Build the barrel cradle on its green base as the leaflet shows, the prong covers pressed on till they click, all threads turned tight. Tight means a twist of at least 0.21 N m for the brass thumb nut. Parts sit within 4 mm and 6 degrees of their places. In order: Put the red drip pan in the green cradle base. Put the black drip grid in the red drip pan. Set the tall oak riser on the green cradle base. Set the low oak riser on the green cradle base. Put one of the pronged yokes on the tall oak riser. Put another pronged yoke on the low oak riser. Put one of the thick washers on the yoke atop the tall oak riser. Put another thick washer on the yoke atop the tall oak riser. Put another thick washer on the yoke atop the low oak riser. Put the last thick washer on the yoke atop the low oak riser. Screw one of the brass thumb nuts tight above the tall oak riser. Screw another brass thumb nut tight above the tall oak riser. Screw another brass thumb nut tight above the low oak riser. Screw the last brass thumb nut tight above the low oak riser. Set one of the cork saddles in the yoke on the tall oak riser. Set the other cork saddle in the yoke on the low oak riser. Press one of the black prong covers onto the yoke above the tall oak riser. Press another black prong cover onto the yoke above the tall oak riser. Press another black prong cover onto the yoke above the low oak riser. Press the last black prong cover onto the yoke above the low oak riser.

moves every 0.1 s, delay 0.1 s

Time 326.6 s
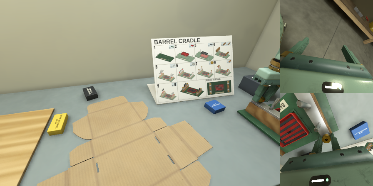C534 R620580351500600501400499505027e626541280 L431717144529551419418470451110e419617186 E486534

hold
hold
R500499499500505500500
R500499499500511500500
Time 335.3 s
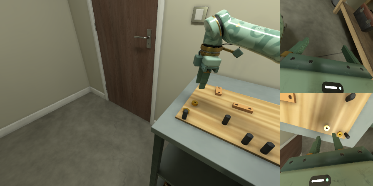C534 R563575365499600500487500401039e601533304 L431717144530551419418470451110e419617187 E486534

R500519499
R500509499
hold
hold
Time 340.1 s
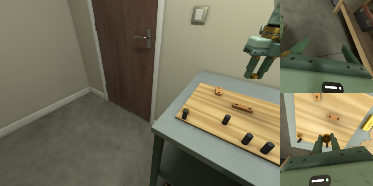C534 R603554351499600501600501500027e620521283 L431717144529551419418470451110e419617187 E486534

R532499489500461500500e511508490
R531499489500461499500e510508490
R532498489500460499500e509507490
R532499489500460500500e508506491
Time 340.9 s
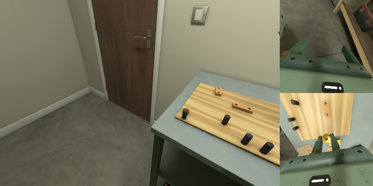C534 R630554342500600501544499590027e627527274 L430717144530551419418470451110e420617187 E486534

R513499495499482500500
R507499497500490499500
hold
R500499500500499500500
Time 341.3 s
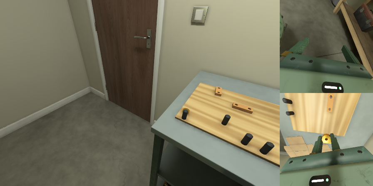C534 R634554341500600501528499596027e628527273 L430717144529551419418470451110e420617187 E486534

hold
hold
R500500499
B499497498
B497493494
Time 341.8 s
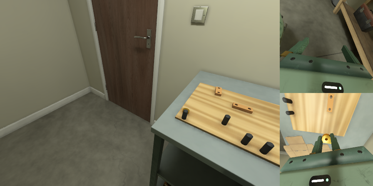C534 R633554341500600501528499596027e628527273 L431717144530551419418470451110e420617187 E486534

B496489491
B494486488
R500499500 B493483486
B491480483
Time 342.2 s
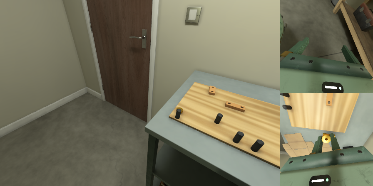C534 R634554341500600501528499596027e630527272 L431717144530551419418470451110e421617188 E486534

B490477480
B489473477
B488470475
B486468472
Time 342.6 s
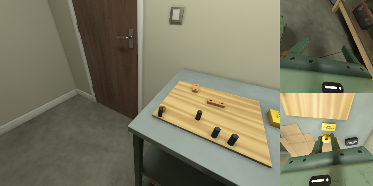C534 R634554341500600501528499596027e631527272 L431717144530551419418470451110e422617188 E486534

B485465470
B484463468
B482460466
B481458464
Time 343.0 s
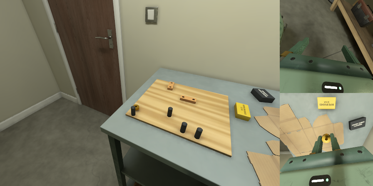C534 R633554341500600501528499596027e631527271 L430717144530551419418470451110e422617188 E486534

B481456463
B480455461
B479453460
B479453459
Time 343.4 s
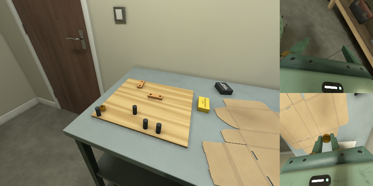C534 R633554341500600501528499596027e632526271 L431717144530551419418470451110e423617188 E486534

B478451458
B478450457
B478450457
B477450456
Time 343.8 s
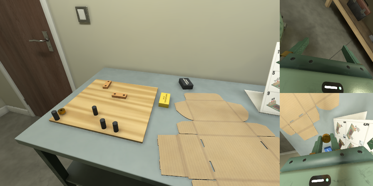C534 R633554341500600501528499596027e632527271 L430717144529551419418470451110e422617188 E486534

B477450457
B478450457
B478450457
B478451458
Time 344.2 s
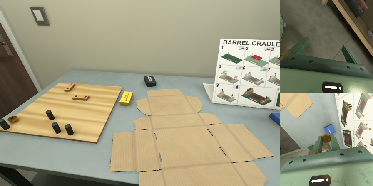C534 R633554341500600501528499596027e632527271 L430717144529551419418470451110e423617188 E486534

B479452459
B479453460
B480454461
B481456462
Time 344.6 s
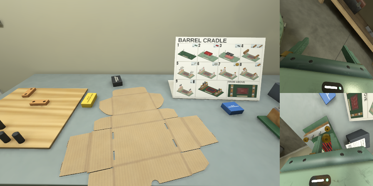C534 R633554341500600501528499596027e632527271 L430717144529551419418470451110e422617188 E486534

B482459464
B482460466
B483463468
B485465470
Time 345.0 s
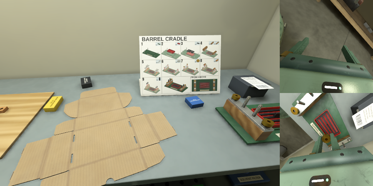C534 R633554341500600501528499596027e631527272 L431717144529551419418470451110e422617188 E486534

B486467472
B487470474
B488473477
B490477480
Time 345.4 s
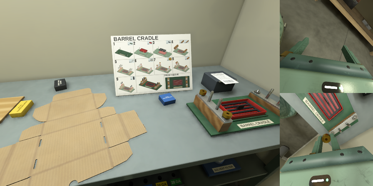C534 R633554341500600501528499596027e629527272 L430717144529551419418469451110e421617188 E486534

B492479483
B493483485
B494486488
B496489491
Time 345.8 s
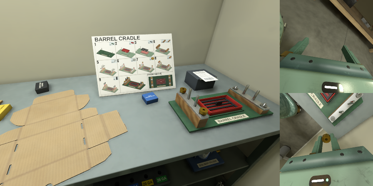C534 R633554341500600501528499596027e629527273 L430717144529551419418469451110e420617187 E486534

B497493494
B499497497
hold
hold
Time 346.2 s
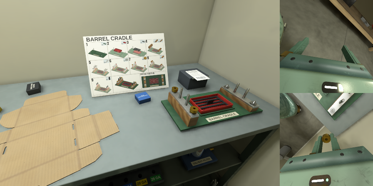C534 R633554341500600501528499596027e628527274 L430717144529551419418470451110e420617187 E486534

hold
hold
hold
hold
R497507504
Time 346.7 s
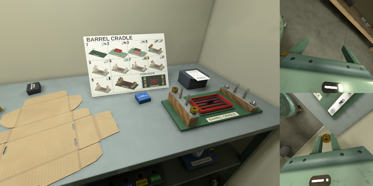C534 R633554341500600501528499596027e628527273 L430717144529551419418470451110e420617187 E486534

R492516510
R486531519
R480542525500499500500
R479545526
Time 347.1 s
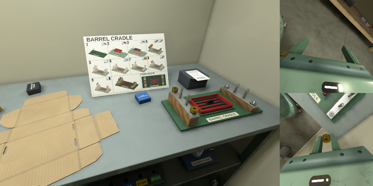C534 R629564346500600500528500596027e626530278 L430717144529551419418470451110e420617187 E486534

R481541524501499500500
R486529518
R491517511
R496508505
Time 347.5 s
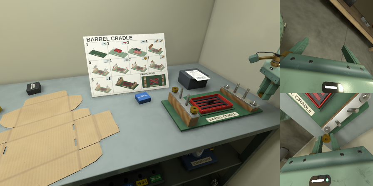C534 R622579355500600500526500596027e623533284 L430717144530551419418470451110e420617187 E486534

R499502501
hold
hold
hold
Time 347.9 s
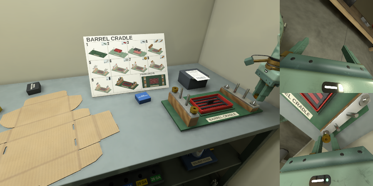C534 R621580356500600501526499596027e623533284 L430717144529551419418470451110e420617187 E486534

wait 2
R500500500
R500503500
R500505499500499500500
R500505499
R499505499
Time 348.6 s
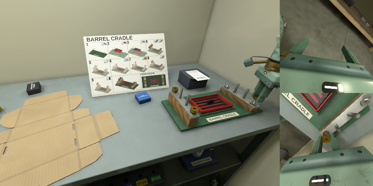C534 R621582356500600501526499597027e623534284 L430717144529551419418470451110e420617187 E486534

R499505499
R500505500
R501505500
R500505499
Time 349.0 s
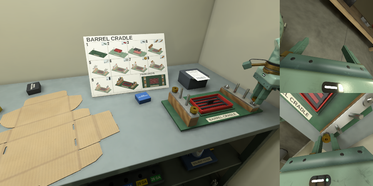C534 R621584356500600501526499597027e623535284 L430717144529551419418470451110e420617187 E486534

R500503499
hold
hold
R501502500501522500500
R501501500501545500500
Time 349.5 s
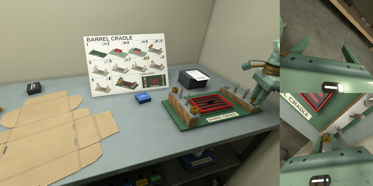C534 R621585356500600501528499596026e624535284 L431717144530551419418470451110e420617187 E486534

R501501500501554500500
R501501500501555500500
R500501499501556500500
R500501499501556500500
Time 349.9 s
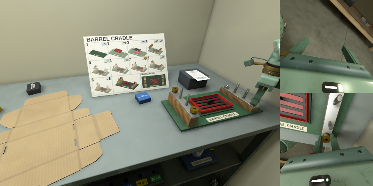C534 R621585356500600501587500549026e624537284 L431717144530551419418470451110e420617187 E486534

R500501499500556500500
R500501499500556500500
R500501499500555500500
R500501499500555500500
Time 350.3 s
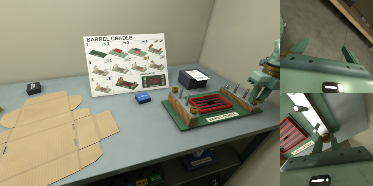C534 R621585356500600501596500471025e624538284 L430717144529551419418470451110e420617187 E486534

R500501499500555500500
R499500499500556500500
R499500499500556500500
R499500500500555500500
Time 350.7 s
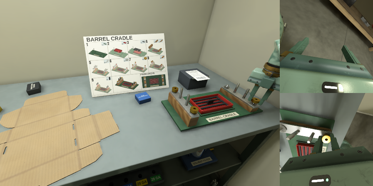C534 R621585356500600501546501411025e624539284 L430717144529551419418470451110e420617187 E486534

R499500500500555500500
R499500500500556500500
R499500500501556500500
R499500500501555500500
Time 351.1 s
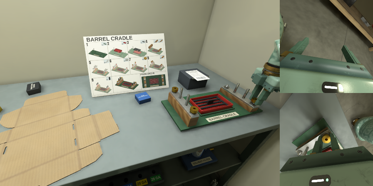C534 R621585356500600501468501405025e624541284 L430717144529551419418470451110e420617187 E486534

R499500500500554500500e500499500
R499500500500555500500
R499499500500555500500
R499499500501555500500
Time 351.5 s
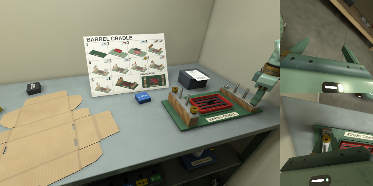C534 R621585356500600501410500457025e624541284 L430717144529551419418470451110e420617187 E486534

R499499500501555500500
R499499501500551500500
R499499501500532500500
R499499501501513500500
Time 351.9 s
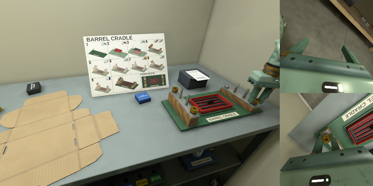C534 R621585356500600500404500529025e624542284 L430717144529551419418470451110e420617187 E486534

hold
hold
R499499500500476500511
R499499500500453500500
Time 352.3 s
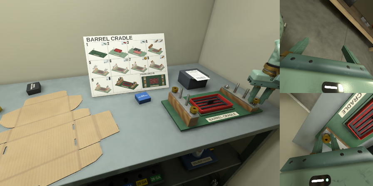C534 R621585356500600501405500532025e624542284 L430717144529551419418470451110e420617187 E486534

R500499500500443500500
R501500500500443500500
R500500500500443500500
R500500500500442500500
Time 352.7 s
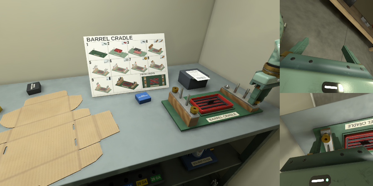C534 R621585356500600501412500452036e624541284 L430717144529551419418470451110e420617187 E486534

R500499499500443500500
R500499499500443500500e501494498
R500499500500443500500
R500499500500443500500
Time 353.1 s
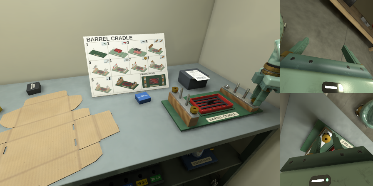C534 R621585356500600501476501403036e624539284 L430717144529551419418470451110e420617187 E486534

R500500500500443500500
R500500500500443500500
R500499499500443500500
R500499499500442500500
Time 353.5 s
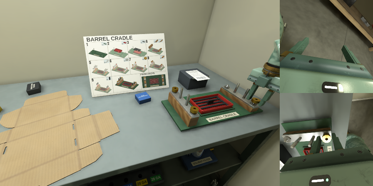C534 R621585356500600501556501417036e624539284 L430717144529551419418470451110e420617187 E486534

R500499500500443500500
R500500500500443500500
R500500500500443500500
R500499499500443500500
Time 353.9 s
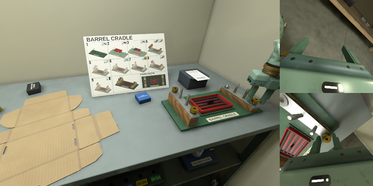C534 R621585356500600501599500486036e624538284 L431717144530551419418470451110e420617187 E486534

R500499499500443500500
R500500500500443500500
R500500500500443500500e500494501
R500499500500443500500
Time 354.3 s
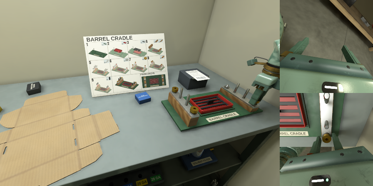C534 R621585356500600501577499564036e624537284 L430717144529551419418470451110e420617187 E486534

R500499499500443500500
R500500499499443500500
R500500499499443500500
R500499500500443500500
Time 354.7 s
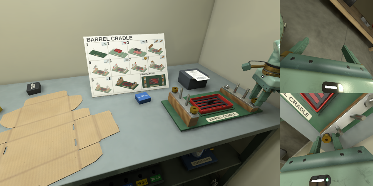C534 R621585356500600501504499600036e624536284 L430717144530551419418470451110e420617188 E486534

R500499500500443500500
R501500500500447500500
R500500500500466500500
R500499499500487500500
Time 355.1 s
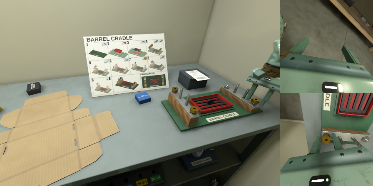C534 R621585356500600501433499574036e624535283 L430717144530551419418470451110e420617188 E486534

R500499499
hold
R500500500500504500485
R500500500500523500500
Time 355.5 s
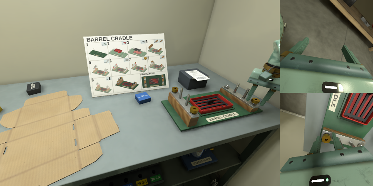C534 R621585356500600501430499571034e624535283 L430717144529551419418470451110e420617188 E486534

R499500500500544500500
R499500500500555500500
R500500500500557500492
R500500500501557500500
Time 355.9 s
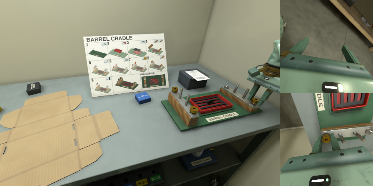C534 R621585356500600501485499599027e624536284 L430717144529551419418470451110e420617188 E486534

R500500500501557500500e501500500
R499500500501557500500
R499500500501557500500
R499499500501557500500
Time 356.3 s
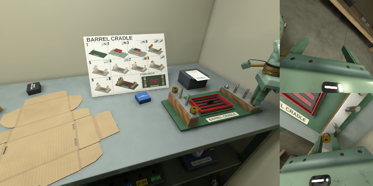C534 R621585356500600501563499578027e624537284 L430717144529551419418470451110e420617188 E486534

R499499499501558500500
R499499499501557500500
R499499499501557500500
R499499500500557500500
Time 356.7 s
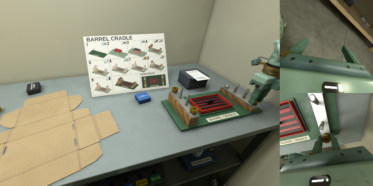C534 R621585356500600501600500506027e624538283 L430717144529551419418470451110e420617187 E486534

R499499500500557500500
R499499500501557500500
R499499499501557500500e501500500
R499499499500557500500
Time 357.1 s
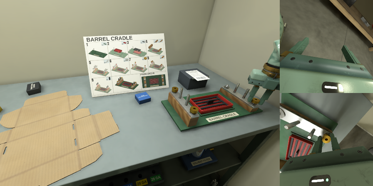C534 R621586356500600501572501430027e624539284 L430717144529551419418470451110e420617188 E486534

R499499500500557500500
R499499500501557500500
R499499500501557500500
R499499500501557501500
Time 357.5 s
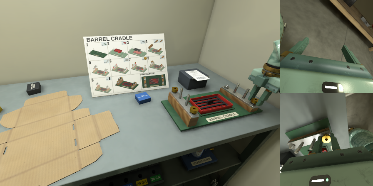C534 R621586356501600501496501400027e624540284 L430718144529551419418470451110e420617188 E486534

R499499500501557501500
R499499500501557500500
R499499500501557500500
R499499500501557500500e501499499
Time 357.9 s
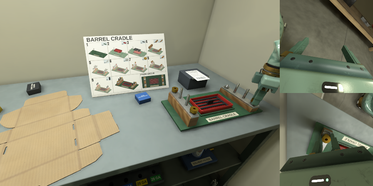C534 R621586356500600501424501436027e624542284 L430718144529551419418470451110e420617188 E486534

R499499500501557500500
R499499500501557500500
R499499500500553500500
R499499500500534500500
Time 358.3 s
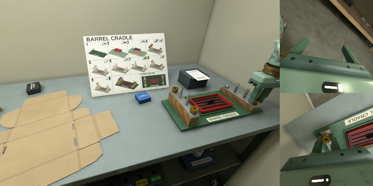C534 R621585356500600501401500512027e624542284 L430717144529551419418470451110e419617187 E486534

R499499500501513500500
hold
hold
R499499500500476500510
